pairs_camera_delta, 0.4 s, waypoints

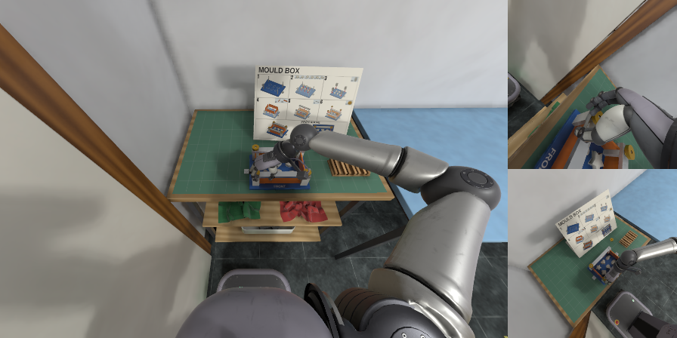R 32 29 573, 0 58 81, -100 -2 1, 33, tips 13 15 104, 20 62 105, 6 59 104, -8 34 55. Base. Head 0 54. Camera 1351, 0 -58 -81

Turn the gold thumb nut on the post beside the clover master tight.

position x=-24 y=-17 z=+14 rotation rx=-0.1 ry=+0.0 rz=-0.1 grip=+4 thumb thumb_x=-1 thumb_y=-1 thumb_z=+0 index index_x=+0 index_y=+0 index_z=+0 middle middle_x=+0 middle_y=+7 middle_z=+1 ring ring_x=+0 ring_y=+0 ring_z=-1 | base forward=+0 left=+0 turn_left=+0.0
